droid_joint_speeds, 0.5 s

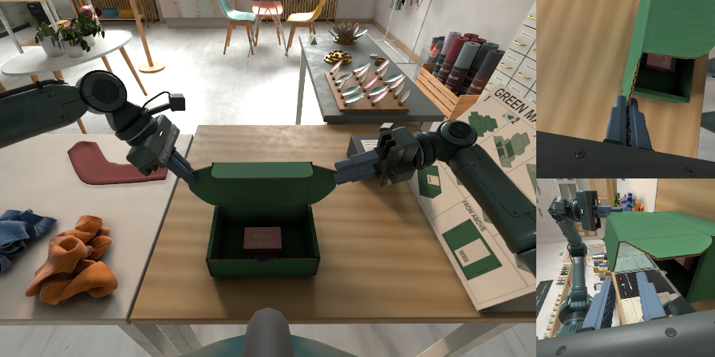R joints 40 36 -28 80 124 -88 5, 476 -136 202, -18 96 -20, 22 -16 -96, 28. L joints 85 48 -87 91 110 -69 -52, 507 156 162, 1 -50 -86, -100 -1 0, 2. Torso joints 414. Base. Head 0 43. Camera 112 0 527, 73 0 -68, 0 -100 0

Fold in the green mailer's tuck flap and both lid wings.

[0.46, -0.05, -0.25, -0.07, -0.54, -0.36, -0.88, 0.75, 0.00, 0.00, 0.00, 0.00, 0.00, 0.00, 0.00, 1.00, 0.002, 0.000, 0.000, 0.000, 0.00, 0.00]
